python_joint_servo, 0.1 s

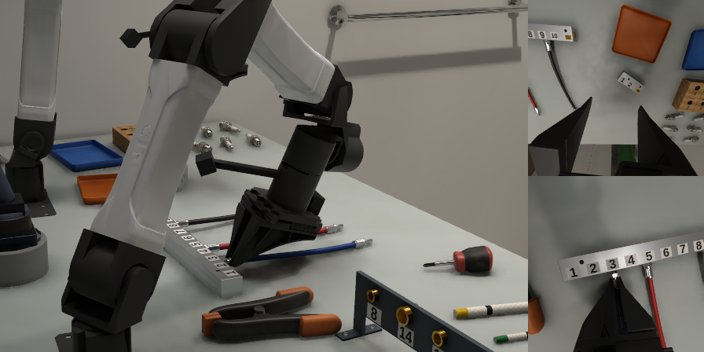R joints 30 31 95 69 74 21, 280 -99 822, -34 12 -93, -10 98 17, 10. L joints 12 7 89 84 91 10, 311 242 955, 0 2 -100, 4 100 2, 75. Camera -97 -1124 1278, 36 88 -30, 93 -37 2
right.servo_j([0.527, 0.533, 1.660, 1.196, 1.286, 0.366])
right.gripper.move(0.010)
left.servo_j([0.208, 0.123, 1.558, 1.465, 1.586, 0.171])
left.gripper.move(0.075)

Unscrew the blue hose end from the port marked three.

right.servo_j([0.395, 0.505, 1.788, 1.079, 0.995, 0.144])
right.gripper.move(0.000)
